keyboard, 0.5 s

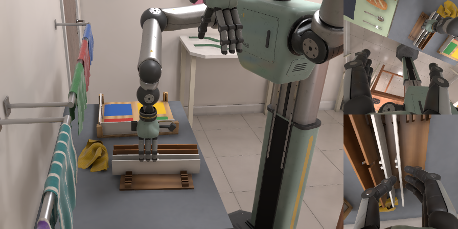R -66 708 1112, 0 100 -1, 6 -1 -100, 17, tips 0 -18 145, 23 17 146, 0 17 147, -23 17 146. L 125 249 965, 0 100 0, -45 0 89, 126, tips 0 76 145, 23 -74 147, 0 -74 147, -23 -74 147. Base. Camera 800, 1 44 90, 100 -3 0

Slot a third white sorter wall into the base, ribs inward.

R> f17
